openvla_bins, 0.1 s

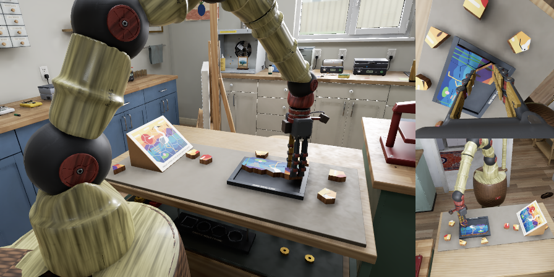R 288 94 876, 3 93 38, 10 37 -92, 46. Base. Camera 1359, -3 -92 -38

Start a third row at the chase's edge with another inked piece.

128 130 129 128 128 128 73 128 128 128
